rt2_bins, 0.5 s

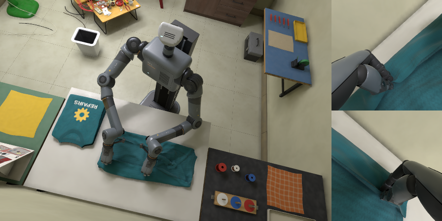R 712 51 23, 11 5 -99, 90 41 13, 0, tips 16 36 125, 24 53 125, 6 50 126, -13 48 121. L 631 277 21, 12 4 -99, -95 -28 -13, 0, tips 16 -36 125, 24 -51 125, 6 -51 125, -13 -48 121. Base. Camera 728 310 1324, -38 -12 -92, -56 82 13

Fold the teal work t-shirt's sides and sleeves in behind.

0 127 128 129 128 128 128 254 134 159 109 127 110 118 128 117 122 128 128 128 127 128 129 128 128 128 255 129 120 121 128 133 124 128 130 126 128 128 128 128 128 128
